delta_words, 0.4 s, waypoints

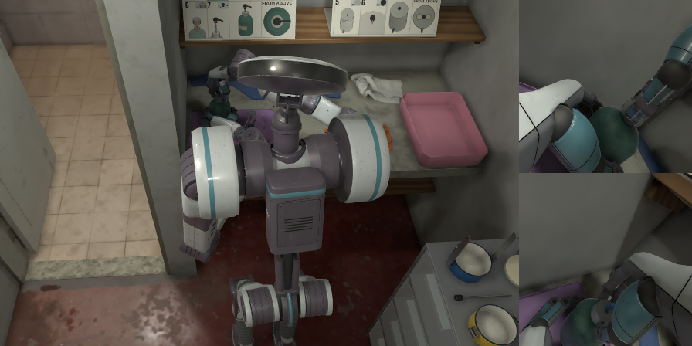R -104 1330 1394, 0 100 -1, -66 1 75, 31, tips 20 32 153, 34 84 155, 9 82 154. L -103 1411 1389, -11 31 95, 99 0 11, 82, tips 22 -8 153, 30 -110 155, 6 -111 155. Base. Camera 1480, 3 80 60, 100 -4 0

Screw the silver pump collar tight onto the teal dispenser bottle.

R left 2 up 1 tipaway 1 cw 47 close 1t500499500i500501500m500501500 L right 0 close 15t502484500i499510500m501507499 B500500500
